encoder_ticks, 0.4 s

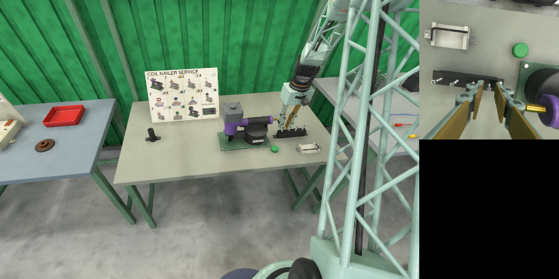R joints 22 49 99 -1 32 -20, 778 -308 92, 0 -1 -100, 2 100 -1, 26. Torso joints 146. Camera 59 200 815, 67 -9 -73, -13 -99 0
2301,2607,3172,2039,2412,1816,26,146

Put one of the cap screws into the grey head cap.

2301,2607,3172,2039,2412,1816,0,146
